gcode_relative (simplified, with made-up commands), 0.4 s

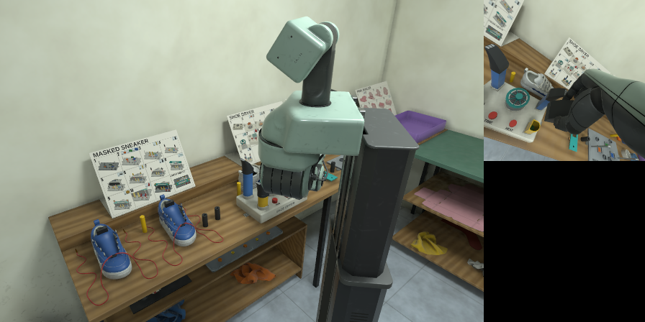R 17 -685 334, 0 -3 -100, 63 -78 2, 24, tips 20 26 149, 20 84 150, 8 54 76, -13 52 67. Base. Camera 97 702 952, 12 -87 -47, -99 -13 -1

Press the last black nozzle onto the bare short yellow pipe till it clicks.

G91 G1 X-5.8 Y-3.2 Z-88.0 A1.9 B-0.2 C-7.3 S8.4
M100 (thumb) -1.3 -0.6 0.8
